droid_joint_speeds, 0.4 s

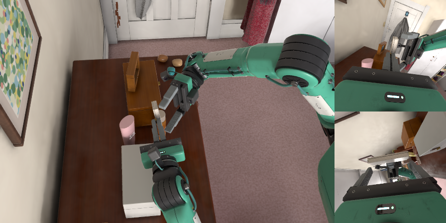R joints 145 -8 146 111 109 101 -38, 615 -237 1409, 52 85 -7, -14 0 -99, 110. L joints 69 4 -49 83 -88 39 -19, 644 -217 1405, 14 -99 -2, -98 -14 14, 3. Torso joints 787. Camera 645 340 2246, -3 -58 -81, -100 4 1

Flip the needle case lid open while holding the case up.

[-0.18, -0.11, 0.01, -0.26, 0.08, 0.15, 0.14, 0.00, 0.00, 0.00, 0.00, 0.00, 0.00, 0.00, 0.00, 1.00, 0.000]
